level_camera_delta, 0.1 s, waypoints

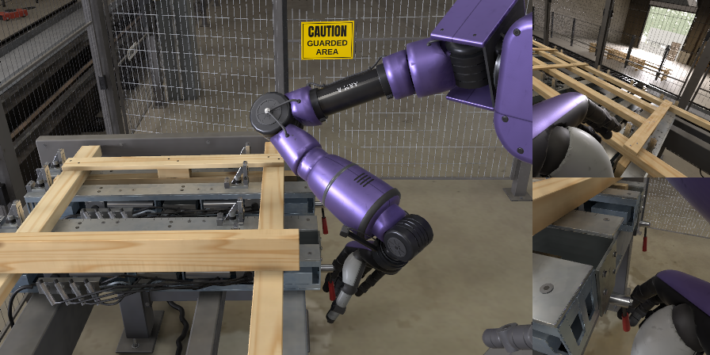R 140 997 1163, -48 87 -12, 8 18 98, 116, tips 26 11 218, 37 153 219, 7 155 219, -22 154 213, -48 156 191. L 235 573 508, -59 64 50, 67 4 74, 168, tips 26 18 216, 37 -182 218, 7 -183 219, -22 -184 213, -49 -181 180. Camera 1615, -2 47 88, 100 4 0

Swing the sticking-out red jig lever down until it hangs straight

R500500498500498500499t500500500i500500500m500495500r500499500l500501500 L500500500500500500500
